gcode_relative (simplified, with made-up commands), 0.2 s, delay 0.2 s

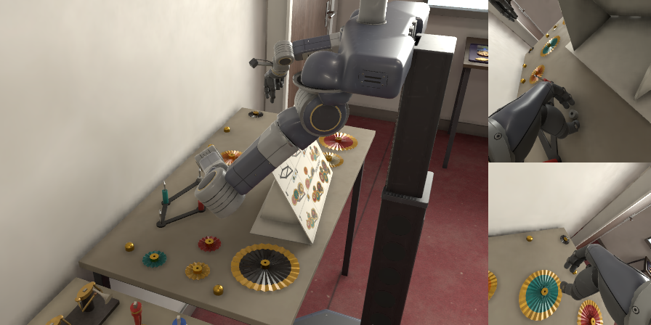R 446 -479 1004, 0 0 -100, 55 -84 0, 27, tips 15 26 124, 24 68 125, 6 68 125, -10 40 66, -21 39 59. L 413 -36 819, 0 0 -100, -1 100 0, 33, tips 15 -23 124, 24 -71 125, 6 -71 125, -10 -40 66, -21 -39 60. Base. Camera -148 1169 1735, 34 -79 -50, -92 -39 0

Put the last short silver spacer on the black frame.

T1 G91 G1 X0.0 Y0.0 Z0.0 A0.0 B0.0 C0.0 S27.4
T2 G91 G1 X0.0 Y0.0 Z0.0 A0.0 B0.0 C0.0 S30.8
T2 M100 (thumb) 0.0 -2.2 -0.5
T2 M100 (index) 0.3 2.7 0.0
T2 M100 (middle) 0.0 2.5 0.0
